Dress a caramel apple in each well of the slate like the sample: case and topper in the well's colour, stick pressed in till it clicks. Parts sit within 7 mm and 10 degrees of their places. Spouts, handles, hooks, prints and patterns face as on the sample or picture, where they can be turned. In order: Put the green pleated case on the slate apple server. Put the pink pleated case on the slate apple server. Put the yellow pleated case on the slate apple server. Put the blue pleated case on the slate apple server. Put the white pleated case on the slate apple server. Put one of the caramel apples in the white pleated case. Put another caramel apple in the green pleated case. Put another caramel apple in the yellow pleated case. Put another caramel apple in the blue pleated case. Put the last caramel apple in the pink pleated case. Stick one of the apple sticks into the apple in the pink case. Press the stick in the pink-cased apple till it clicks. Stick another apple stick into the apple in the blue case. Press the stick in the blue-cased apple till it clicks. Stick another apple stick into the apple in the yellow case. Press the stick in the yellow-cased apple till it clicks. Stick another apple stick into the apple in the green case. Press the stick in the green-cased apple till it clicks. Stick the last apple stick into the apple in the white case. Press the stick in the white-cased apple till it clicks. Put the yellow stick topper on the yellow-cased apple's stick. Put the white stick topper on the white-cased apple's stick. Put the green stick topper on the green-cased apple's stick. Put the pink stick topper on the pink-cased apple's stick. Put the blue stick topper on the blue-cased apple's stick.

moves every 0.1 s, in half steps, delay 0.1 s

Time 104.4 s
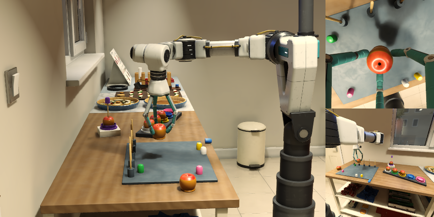C512 R496606658500599512571491570050t500468699i528516699m473516699e527537732

R511498654
R511496654496500500500
R511496652496502500500
R511496652496502500500
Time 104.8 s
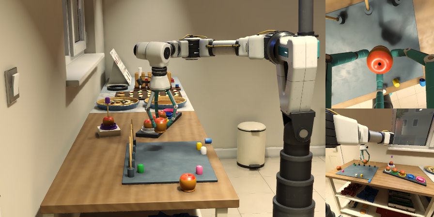C512 R497606682500600509571493570050t500468699i528516699m473516699e537537754

R511496654
R511496654498500498500
R511496654498500498500
R511498654496500498500
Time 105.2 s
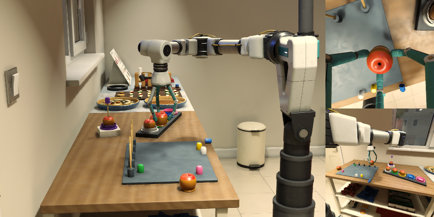C512 R498606706500600507572495570050t500468699i528516699m473516699e551537771

R511498654
R511498654496500500500
R511496654496500500500
R511496654
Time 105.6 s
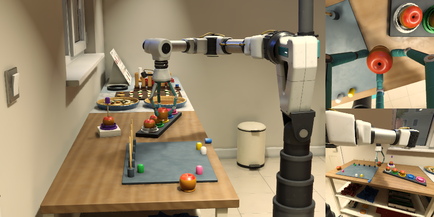C512 R499606730501600505572496570050t500468699i528516699m473516699e567537784

R511496654496500500500
R511496654
R511496654496500500500
R511496652
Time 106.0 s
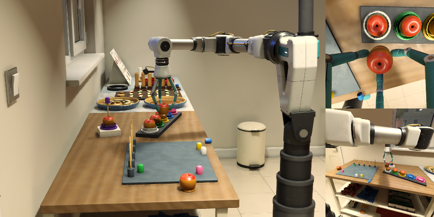C512 R500606754501600502572498570050t500468699i528516699m473516699e580536791

R511496652496500502500
R511498654
R511498654496500500500e546492516
R511496654496502500500e533492511
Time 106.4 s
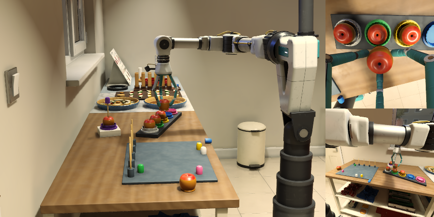C512 R501606778500600500572500570050t500468699i528516699m473516699e589536795

R509496654e521492506
R511498654496500500500
R511504650
R511522638496500500500
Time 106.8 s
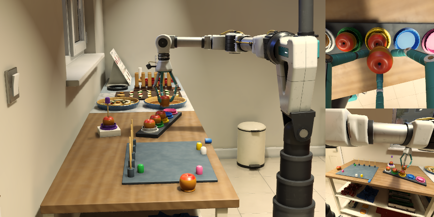C512 R502607802500600497572502570050t500468699i528516699m473516699e592535795

R510540618
R508552580
R504552542500500502500
R504536516
